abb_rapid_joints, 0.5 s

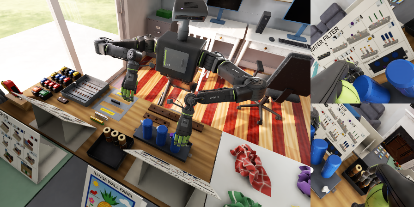R joints 93 48 -80 128 -114 83 -114, 428 -116 268, 0 -1 -100, 97 26 0, 53, tips 15 13 124, 21 81 125, 4 80 125, -12 81 122, -28 83 109. L joints 103 50 -114 118 52 -70 90, 492 205 163, 0 -1 -100, -98 -19 0, 67, tips 15 -6 124, 21 -88 125, 4 -87 126, -13 -88 121, -27 -89 109. Torso joints 362. Base. Camera 966 264 891, -63 -28 -72, -45 89 5
T_ROB_R: MoveAbsJ [93.2,47.8,-79.6,128.5,-114.4,83.5,-114.3], vmax, fine, tool0;
T_ROB_R: g_MoveTo 52.8;
T_ROB_R: Set_thumb [15.4,12.7,124.4];
T_ROB_R: Set_index [21.3,80.5,125.1];
T_ROB_R: Set_middle [3.8,80.5,124.9];
T_ROB_R: Set_ring [-12.3,80.9,121.9];
T_ROB_R: Set_little [-27.8,82.7,108.9];
T_ROB_L: MoveAbsJ [102.7,49.8,-113.7,118.2,52.1,-69.6,90.3], vmax, fine, tool0;
T_ROB_L: g_MoveTo 66.5;
T_ROB_L: Set_thumb [15.3,-5.9,124.3];
T_ROB_L: Set_index [21.1,-87.5,125.4];
T_ROB_L: Set_middle [4.1,-87.4,125.6];
T_ROB_L: Set_ring [-12.9,-87.9,121.5];
T_ROB_L: Set_little [-27.2,-89.4,109.1];
Set_torso [362.0];
Set_base [0.0,0.0,0.0];

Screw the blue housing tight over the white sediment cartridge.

T_ROB_R: MoveAbsJ [93.5,47.8,-79.4,128.5,-114.0,83.6,-114.3], vmax, fine, tool0;
T_ROB_R: g_MoveTo 52.9;
T_ROB_R: Set_thumb [15.5,12.8,124.4];
T_ROB_R: Set_middle [3.8,81.1,124.8];
T_ROB_R: Set_ring [-12.3,81.1,121.9];
T_ROB_R: Set_little [-27.9,82.4,108.9];
T_ROB_L: MoveAbsJ [99.9,28.8,-110.5,97.2,75.8,-103.6,144.3], vmax, fine, tool0;
T_ROB_L: g_MoveTo 67.0;
T_ROB_L: Set_thumb [15.4,-6.0,124.3];
T_ROB_L: Set_index [21.1,-88.2,125.3];
T_ROB_L: Set_middle [4.1,-87.2,125.6];
T_ROB_L: Set_ring [-12.9,-88.1,121.5];
T_ROB_L: Set_little [-27.1,-89.4,109.3];
Set_torso [360.1];
